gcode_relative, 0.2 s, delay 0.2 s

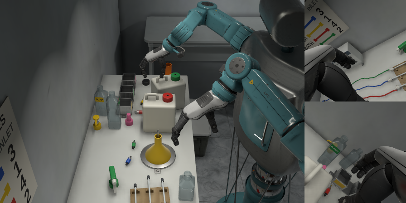R 405 -375 1029, 4 -2 -100, 93 -37 5, 54, tips 15 12 125, 21 81 125, 4 81 126. L 461 171 1175, 0 0 -100, -100 0 0, 96, tips 15 12 123, 21 -106 124, 4 -106 125. Base. Camera 776 783 1790, -24 -77 -60, -95 31 -1

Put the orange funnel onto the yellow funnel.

T1 G91 G1 X-25.2 Y-41.7 Z-0.4 A0.1 B0.0 C-3.7 S54.1
